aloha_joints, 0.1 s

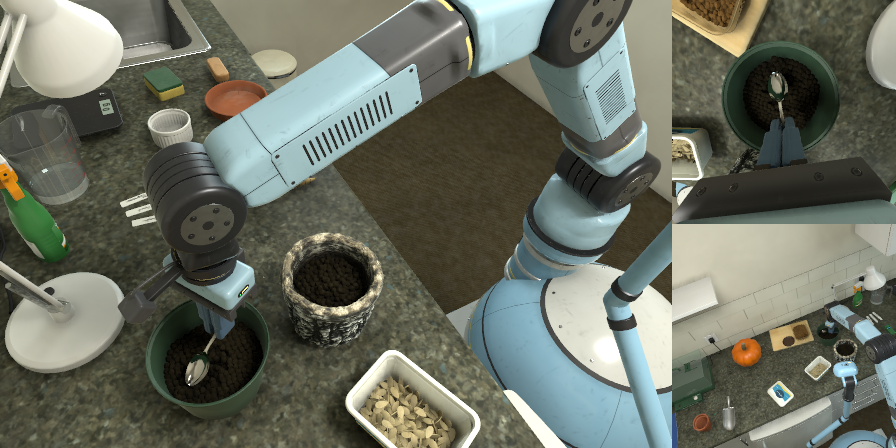R joints -89 38 3 73 0 66 148, 144 778 119, -3 5 -100, 84 54 0, 6. Camera -176 800 658, 57 -34 -75, -46 -89 5
[-1.554, 0.657, 0.048, 1.275, 0.003, 1.158, 2.587, 0.07]

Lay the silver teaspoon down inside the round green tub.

[-1.555, 0.673, 0.050, 1.281, 0.007, 1.127, 2.587, 0.00]
